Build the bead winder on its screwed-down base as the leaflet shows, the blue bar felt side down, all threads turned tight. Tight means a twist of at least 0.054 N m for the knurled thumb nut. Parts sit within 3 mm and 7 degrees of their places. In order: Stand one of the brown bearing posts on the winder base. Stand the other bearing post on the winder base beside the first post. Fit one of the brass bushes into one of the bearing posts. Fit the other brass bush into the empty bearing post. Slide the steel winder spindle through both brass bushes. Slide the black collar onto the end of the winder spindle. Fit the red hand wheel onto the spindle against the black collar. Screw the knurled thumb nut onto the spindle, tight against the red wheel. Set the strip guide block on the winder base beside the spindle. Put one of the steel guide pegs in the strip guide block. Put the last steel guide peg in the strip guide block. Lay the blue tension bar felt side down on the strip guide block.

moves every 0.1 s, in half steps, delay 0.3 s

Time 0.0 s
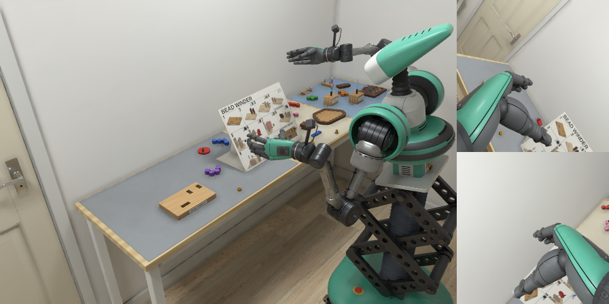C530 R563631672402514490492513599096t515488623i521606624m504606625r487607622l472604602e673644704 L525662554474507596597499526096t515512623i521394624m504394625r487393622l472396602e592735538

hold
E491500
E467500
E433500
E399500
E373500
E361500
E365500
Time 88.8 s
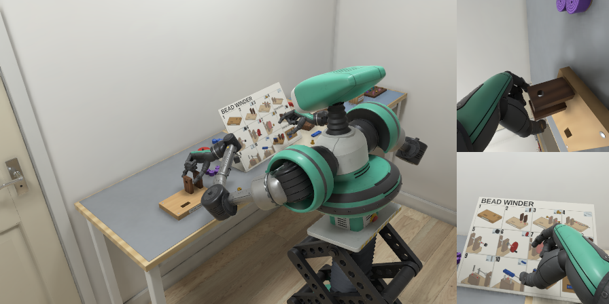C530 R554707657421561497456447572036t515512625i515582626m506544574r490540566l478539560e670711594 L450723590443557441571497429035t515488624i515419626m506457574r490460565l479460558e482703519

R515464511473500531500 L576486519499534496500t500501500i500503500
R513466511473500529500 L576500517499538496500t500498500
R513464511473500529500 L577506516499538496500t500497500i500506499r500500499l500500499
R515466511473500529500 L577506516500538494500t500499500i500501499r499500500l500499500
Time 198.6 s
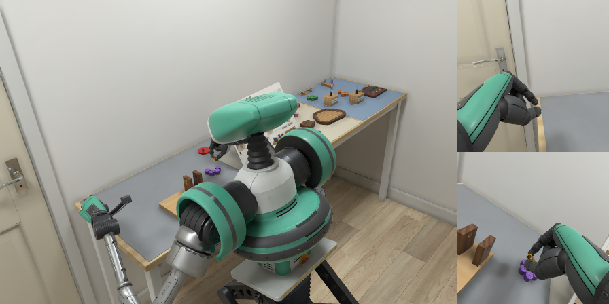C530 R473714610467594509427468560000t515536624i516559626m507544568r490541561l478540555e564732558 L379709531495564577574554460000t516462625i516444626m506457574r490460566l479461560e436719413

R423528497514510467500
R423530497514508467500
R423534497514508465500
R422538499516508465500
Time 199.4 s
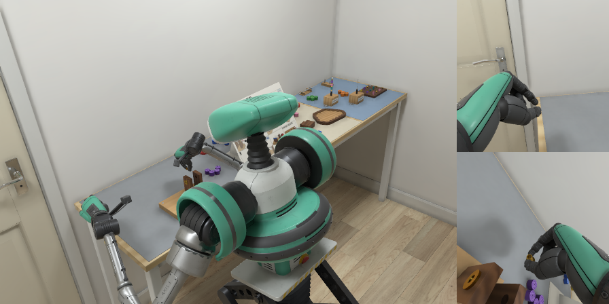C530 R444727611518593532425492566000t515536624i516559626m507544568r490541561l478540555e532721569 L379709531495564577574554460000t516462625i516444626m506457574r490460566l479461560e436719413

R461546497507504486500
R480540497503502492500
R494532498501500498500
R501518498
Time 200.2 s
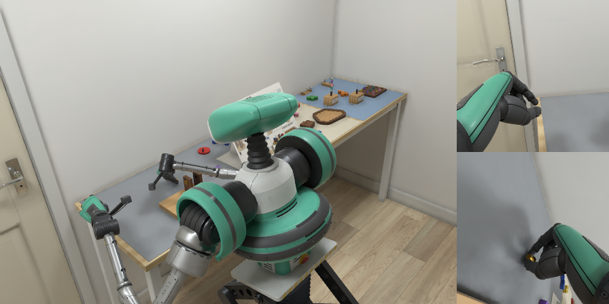C530 R430741611540583539429502570000t515536624i516559626m507544568r490541561l478540555e512710565 L379709531495564577574554460000t516462625i516444626m506457574r490460566l479461560e436719413

Rt501500500i500499500
Rt500499500i500501500
Rt500498500i500502500
Rt500498500i500503500
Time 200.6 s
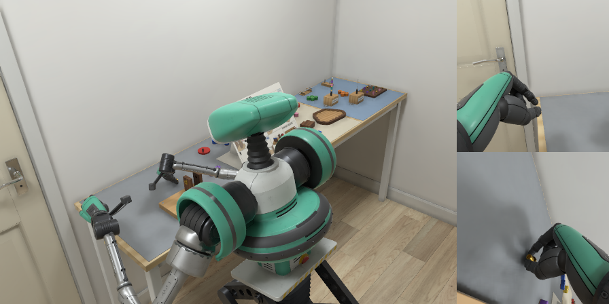C530 R430741611540583539429502570001t515536624i516559626m507544568r490541561l478540555e512711565 L379709531495564577574554460000t516462625i516444626m506457574r490460566l479461560e436719413

Rt500497500i500503500
Rt500493500i499509500m500500502r500500502l500500502
Rt500494500m500499503l501499502
Ri499508499m500499504l500499504
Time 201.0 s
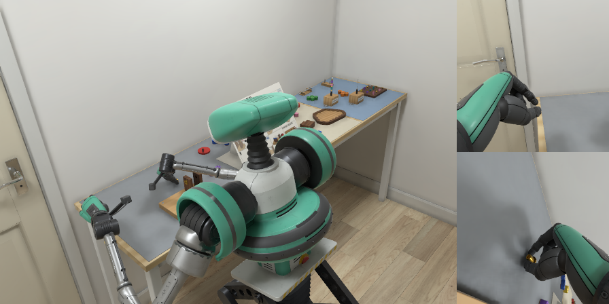C530 R430741611540583539429502570004t515533624i516560626m507544568r490541561l478540555e512711565 L379709531495564577574554460000t516462625i516444626m506457574r490460566l479461560e436719413

Ri499503499m500499503r500500502
R501486503497500501500t500498500m500500502l500500502
R503462503494500506500t500498500m500501502r500500502
R506448506489500513500i500499501r500500502l501500501
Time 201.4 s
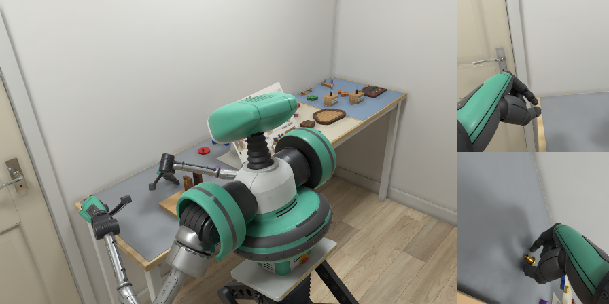C530 R430741611540583539429502570014t515527624i515569625m507543572r490541563l479539558e512711565 L379709531495564577574554460000t516462625i516444626m506457574r490460566l479461560e436719413

R509454510482502521500
R513464513476502526500e526502522
R514470513474502527500e535500529
R514474513473502529500e538498532
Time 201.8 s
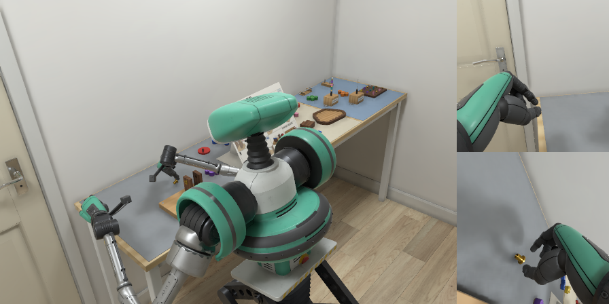C530 R430734612535587534429501570016t515526624i515570625m507544574r490541565l479539559e513710567 L379709531495563577574554460000t516462625i516444626m506457574r490460566l479461560e436719413

R515480512473504529500e538504526
R514486513473504529500
R514492513476502528500
R514498513476502528500
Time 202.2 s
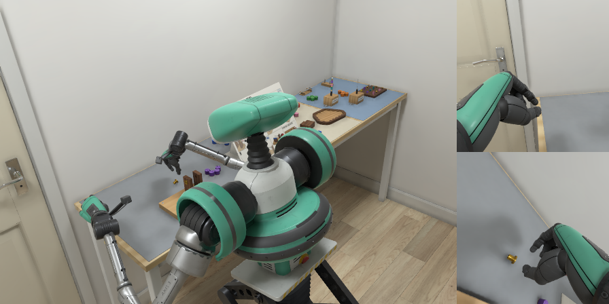C530 R432729614516597516430500571016t515525624i515569626m507544574r490541566l479539560e519710572 L379709531495564577574554460000t516462625i516444626m506457574r490460566l479461560e436719413

R514502513474502527500
R516506514473502529500
R516510514475504529500
R515518512476504528500
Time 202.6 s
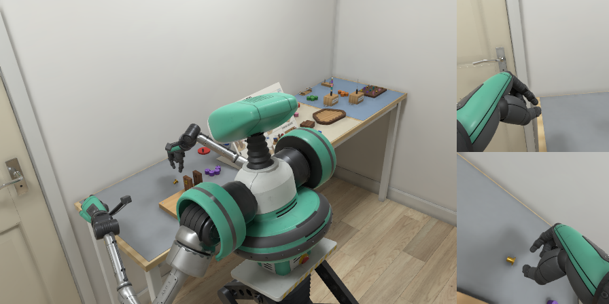C530 R434727615497600498431499572016t515525624i515569626m507544574r490541566l479539560e526713574 L379709531495563577574554460000t516462625i516444626m506457574r490460566l479461560e436719413

R515522512474502527500
R513524511477502524500
R509520510483502518500
R507512504490502511500
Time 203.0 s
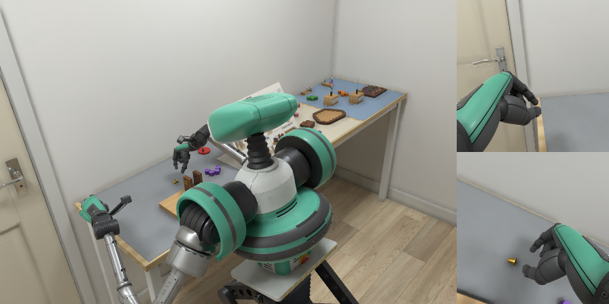C530 R436730617477595480433499574016t515525624i515569626m507544574r490541566l479539560e532719572 L379709531495564577574554460000t516462625i516444626m506457574r490460566l479461560e436719413

hold
R500500500499500502500
hold
hold
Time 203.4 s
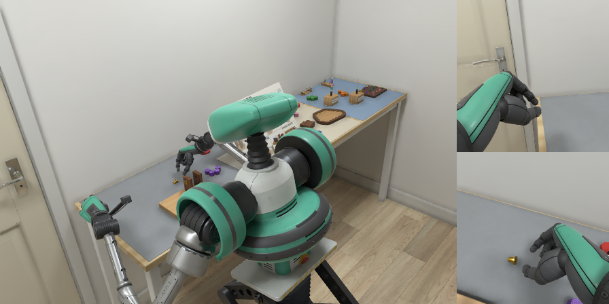C530 R438733618466589470434499575016t515525624i515569626m507544574r490541566l479539560e536722570 L379709531495564577574554460000t516462625i516444626m506457574r490460566l479461560e436719413

hold
R490508486503498499500
R479518474504496495500
R474526472504496495500
R478528478503498497500
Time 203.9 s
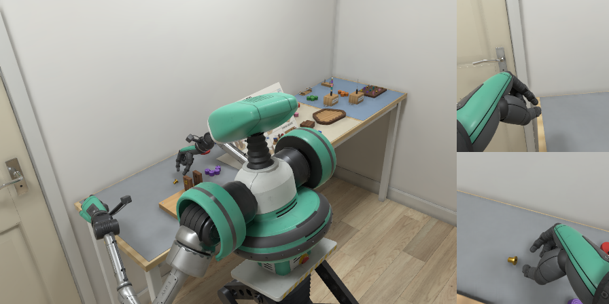C530 R437733618465589470433499575016t515525624i515569626m507544574r490541566l479539560e536722569 L379709531495564577574554460000t516462625i516444626m506457574r490460566l479461560e436719413

R487526487
R494522494
R499512497
hold
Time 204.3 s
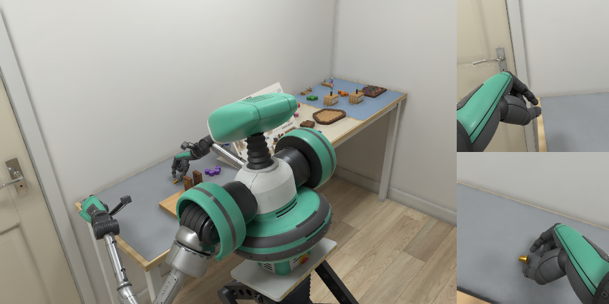C530 R433739613469591472432499573016t515525624i515569626m507544574r490541566l479539560e534723567 L379709531495564577574554460000t516462625i516444626m506457574r490460566l479461560e436719413

hold
R498498499
Rt500503500i500495500
Rt500505500i500493500
Ri501493500
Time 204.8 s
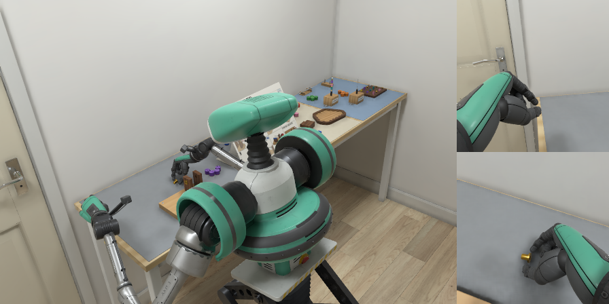C530 R432741613468591472432499573016t515525624i515569626m507544574r490541566l479539560e534724566 L379709531495564577574554460000t516462625i516444626m506457574r490460566l479461560e436719413

Rt500505500i501493500
Rt500504500i501493500
Rt500503499i500495498r500500499l500500499
Rt501504499i501495498m500500497r500500497l500500498
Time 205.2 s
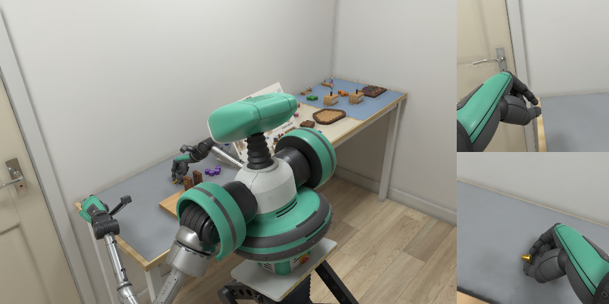C530 R432741613468591472432499573009t515529624i515563626m507544574r490541566l479539560e534724566 L379709531495564577574554460000t516462625i516444626m506457574r490460566l479461560e436719413

Rl500500497
Rm500500497r500500497
Ri500497499m500500497r499500497l500501498
hold
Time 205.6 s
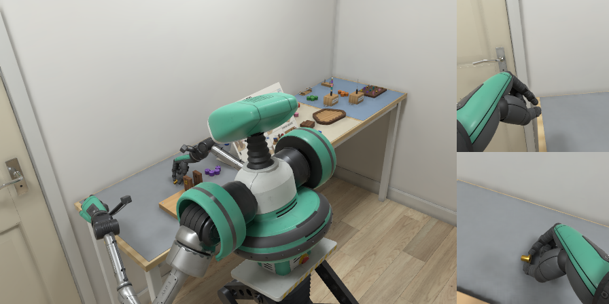C530 R432741613468591472432499573008t515529625i515560626m507544574r490541565l479539559e534724566 L379709531495564577574554460000t516462625i516444626m506457574r490460566l479461560e436719413

hold
R500494500
R500490500
hold
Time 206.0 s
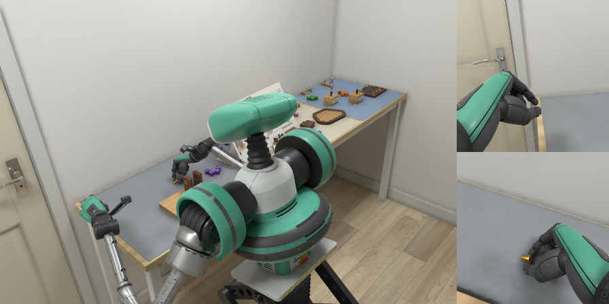C530 R432741613468591472432499573008t515529625i516561626m507544570r490541561l479540556e534724566 L379709531495564577574554460000t516462625i516444626m506457574r490460566l479461560e436719413

hold
hold
R500466500
R507434498499498502500
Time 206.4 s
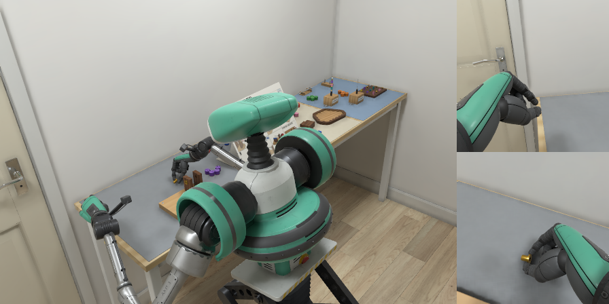C530 R432740613468591472432499573008t515529625i515561626m507544569r490541561l478540556e533724567 L379709531495564577574554460000t516462625i516444626m506457574r490460566l479461560e436719413

R538428494494498506500
R576452488487500513500
R604474485481500519500
R616488483478498520500
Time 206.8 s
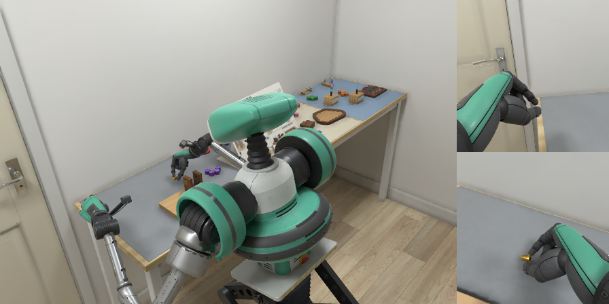C530 R432733613468590472432499573008t515529625i515561626m507544569r490541561l478540556e533722568 L379709531495564577574554460000t516462625i516444626m506457574r490460566l479461560e436719413

R618496481476498519500
R608498480476498519500
R568500475482498515500
R525500471489498509500
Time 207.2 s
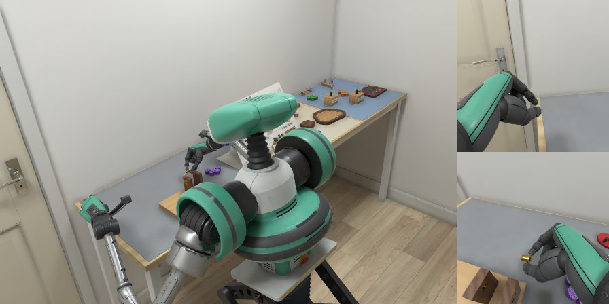C530 R450726609458582462432499573008t515529625i515561626m507544569r490541561l478540556e547728565 L379709531495564577574554460000t516462625i516444626m506457574r490460566l479461560e436719413

R501500479
hold
hold
hold
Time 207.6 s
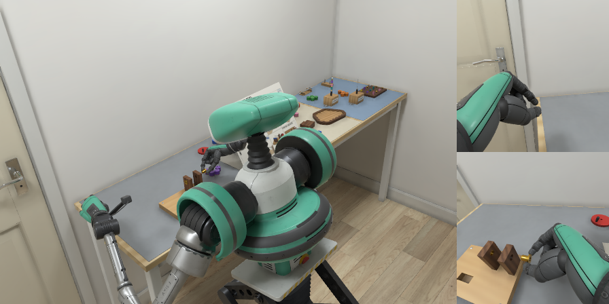C530 R464725604450572452431500572008t515529625i515561626m507544569r490541561l478540556e558733557 L379709531495564577574554460000t516462625i516444626m506457574r490460566l479461560e436719413

R494498494
R486498487501500498500
R487498487
hold
